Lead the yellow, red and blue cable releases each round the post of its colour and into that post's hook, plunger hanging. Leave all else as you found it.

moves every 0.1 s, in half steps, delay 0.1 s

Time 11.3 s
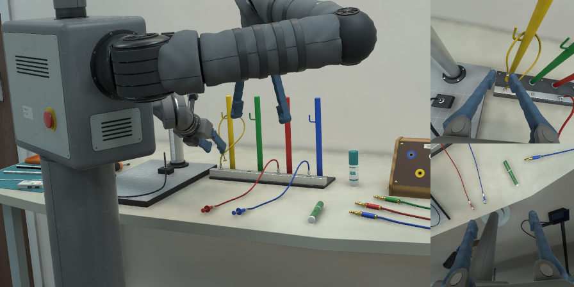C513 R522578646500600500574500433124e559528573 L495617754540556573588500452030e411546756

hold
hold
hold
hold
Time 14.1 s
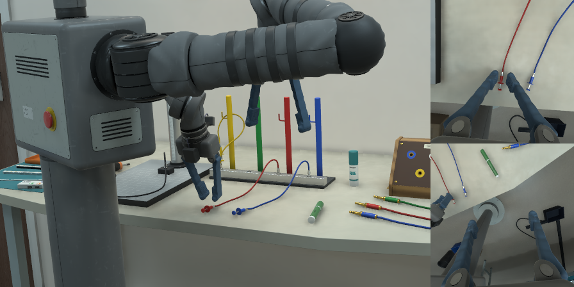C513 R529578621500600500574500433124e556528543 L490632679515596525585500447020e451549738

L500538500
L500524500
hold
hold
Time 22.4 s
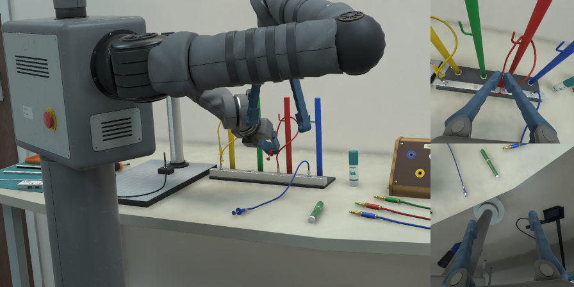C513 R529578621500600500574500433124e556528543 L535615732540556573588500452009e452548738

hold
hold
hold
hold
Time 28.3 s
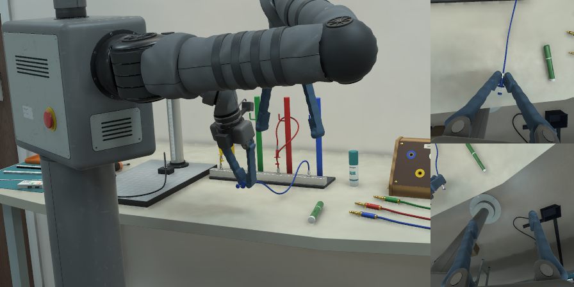C513 R534578606500600500574500433124e548529525 L514622672522595523574500433007e462547729

L581402518509486494500e533428465
L589408524509486494500e532440464
L592414531509486494500e526450465
L595418540510486493500e525456466
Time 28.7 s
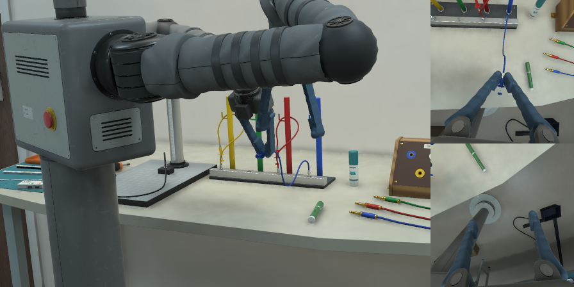C513 R534578606500600500574500433124e548529525 L528603675523593530579500439007e467533724

L594422547510488493500
L593426556510488493500
L592430561512488491500
L590434567512488491500
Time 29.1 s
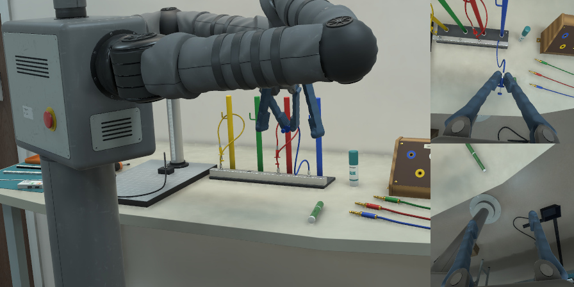C513 R534578606500600500574500433124e548529525 L542591681523590536584501445007e471526718

L584440565512490491500
L559458548
L531480525504496495500
hold
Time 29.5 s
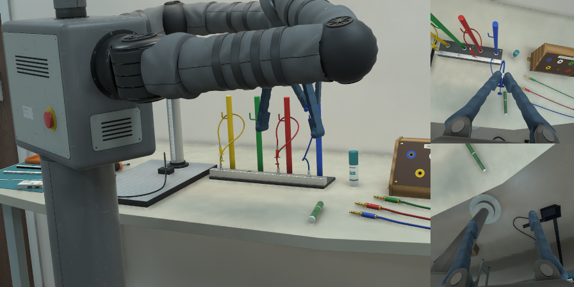C513 R534578606500600500574500433124e548529525 L558579693523587543587501451007e474523713

hold
hold
hold
L519498541508500496500e498516506
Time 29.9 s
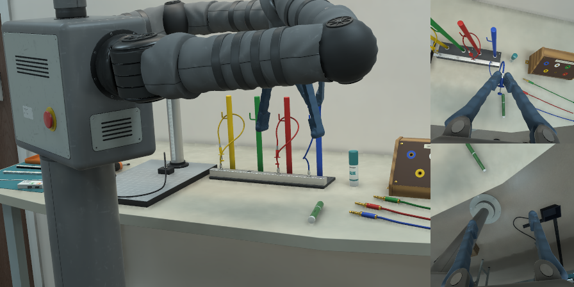C513 R534578606500600500574500433124e548529525 L559578694524586544588500452007e475523712

L542494581516500492500
L564492612517500490500
L572490615516500492500
L566488616512502494500
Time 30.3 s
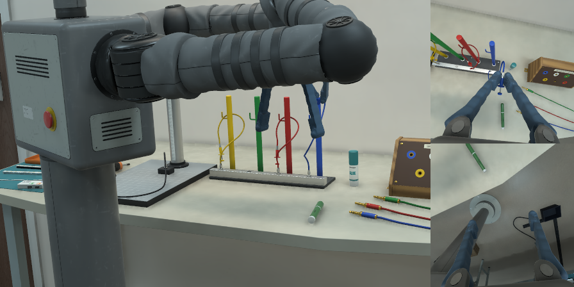C513 R534578606500600500574500433124e548529525 L563578702526583548588500452007e475526713

L550486614509502494500
L516486606
L481488593
L451496573
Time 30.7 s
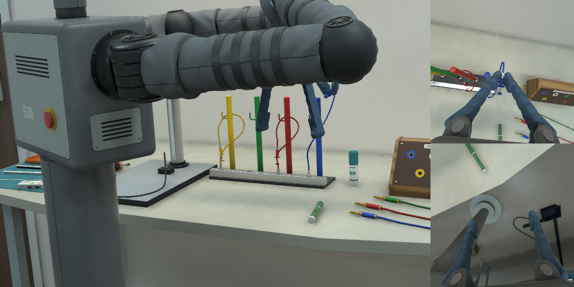C513 R534578606500600500574500433124e548529525 L574575723529580554588501452007e475529712

L432506554
L424522526
L425536497
L439550462503500500500
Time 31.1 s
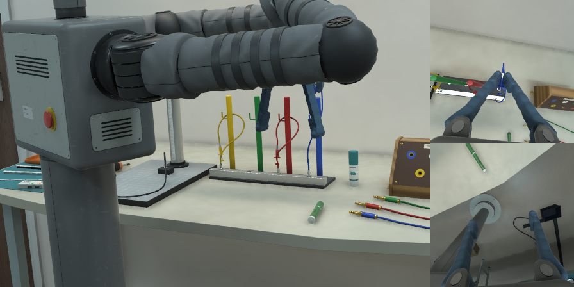C513 R534578606500600500574500433124e548529525 L566575733530579554587500452007e466529726

L456556435507498498500
L475556412511498496500e519508481
L489552400512498494500
L498558404516500492500
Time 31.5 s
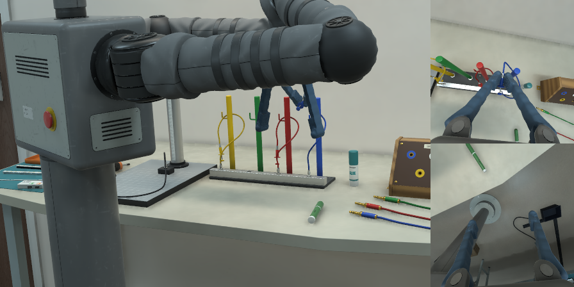C513 R534578606500600500574500433124e548529525 L555585725532576557588500452007e462532729

L502570417520500490500
L499586447521500488500
L497594478521500488500
L492594514519500491500
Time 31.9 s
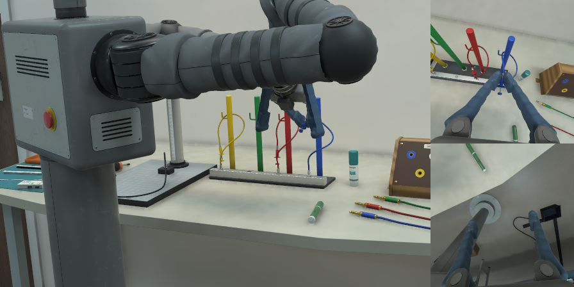C513 R534578606500600500574500433124e548529525 L555596711536568565588500452007e469536722

L490588540516500492500
L493574560513500492500
L498558566510500493500
L502536548
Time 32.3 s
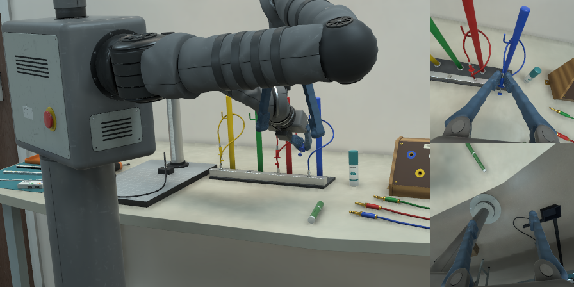C513 R534578606500600500574500433124e548529525 L554609714538559571588500452007e469546721

L501518526
L500506507500502500500
hold
hold
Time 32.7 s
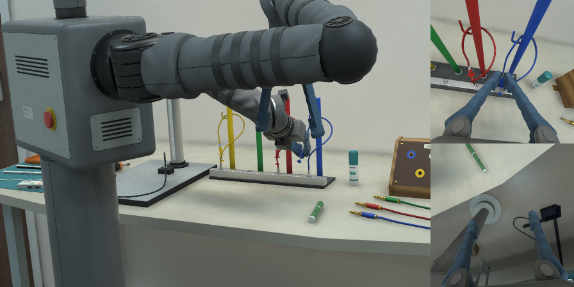C513 R534578606500600500574500433124e548529525 L554616721540556573588500452007e467549723

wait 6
L500500500500500500523
hold
hold
hold
hold
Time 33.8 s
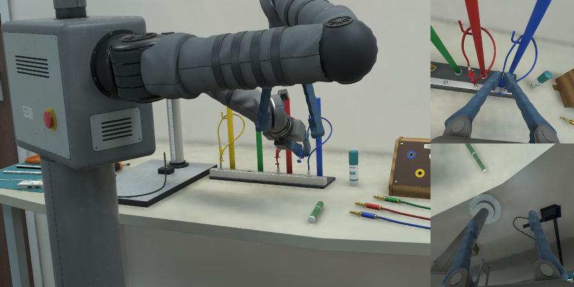C513 R534578606500600500574500433124e548529525 L554615721540556573588500452007e467549723

hold
hold
hold
L498500499
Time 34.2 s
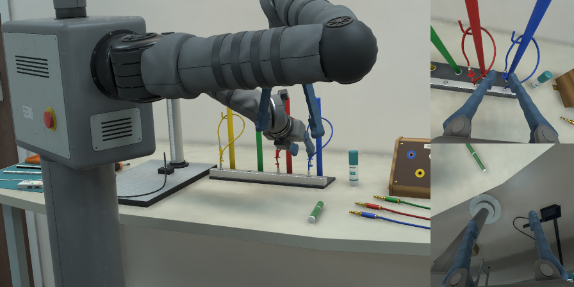C513 R534578606500600500574500433124e548529525 L554616721540556573588500452030e467549723

L488488476491500506500e500482503
L470474446479500512500e498466509
L458456419468500516500
L447448406463500520500
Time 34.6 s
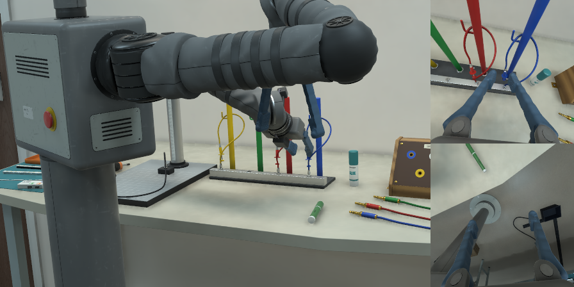C513 R534578606500600500574500433124e548529525 L552614718539560570588500452030e467547723

L445442402461500523500
L445436400461500523500
L446432398461498523500
L448430402463498523500
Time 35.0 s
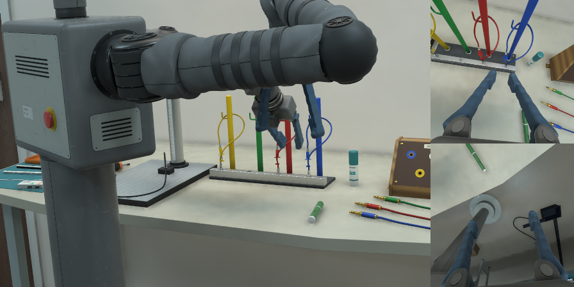C513 R534578606500600500574500433124e548529525 L543605702531578554587499451030e466538725

L460446426473498517500
L476470458484500511500
hold
hold
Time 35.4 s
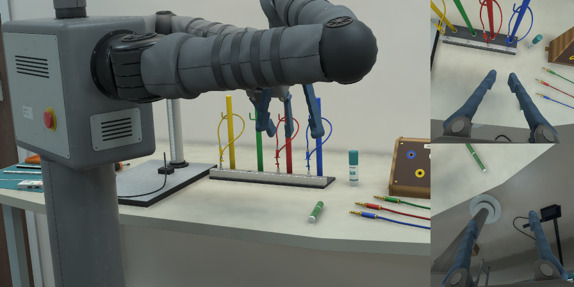C513 R534578606500600500574500433124e548529525 L536595689523588541588500452030e467529725

hold
hold
hold
hold
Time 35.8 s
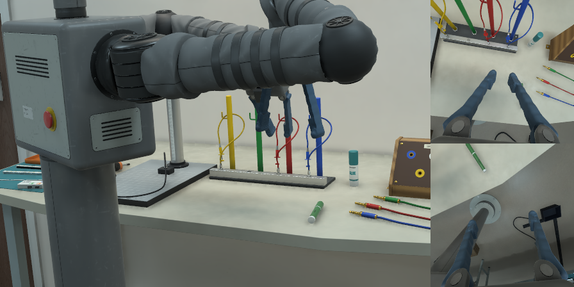C513 R534578606500600500574500433124e548529525 L536595688522589540588500452030e467529725

hold
hold
hold
hold
